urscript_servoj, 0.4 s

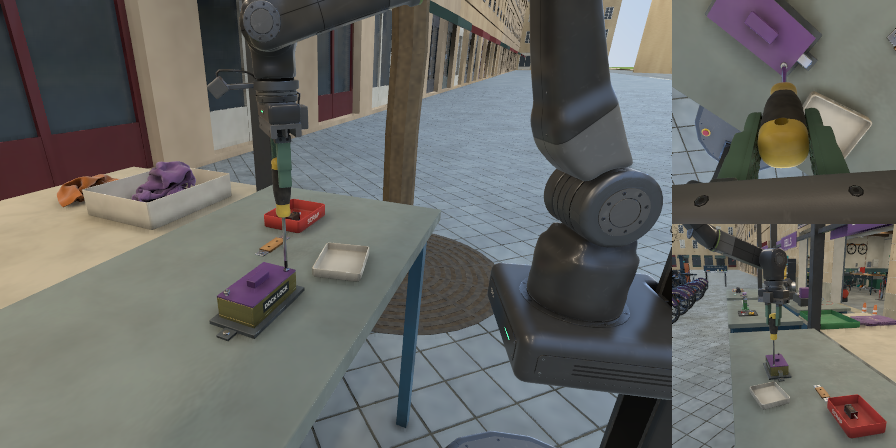R joints -11 30 77 0 74 162, 562 31 228, -2 -1 -100, 48 -88 0, 31. Torso joints 478. Base. Camera 364 643 404, 16 -91 -38, -99 -17 0
servoj([-0.1946, 0.5224, 1.3483, -0.0054, 1.2873, 2.8340])
rq_move(183)
set_torso([0.478])
set_base([0.000, 0.000, 0.0000])

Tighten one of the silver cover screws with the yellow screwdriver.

servoj([-0.1964, 0.5185, 1.3506, -0.0175, 1.2827, 2.0589])
rq_move(255)
set_base([0.000, 0.000, 0.0001])
